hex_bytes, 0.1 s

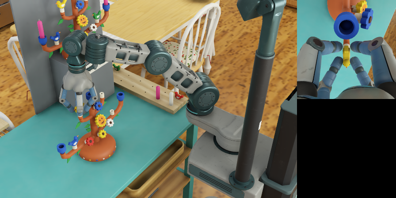R -264 973 1190, -6 99 -9, 21 -7 -97, 30, tips 0 -24 157, 24 0 158, 0 24 157, -24 0 157. Base. Camera 2072, -1 62 79, 100 1 0

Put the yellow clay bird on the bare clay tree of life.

800800800800800800B9D8008008008008008008007E87FE800800800800800800
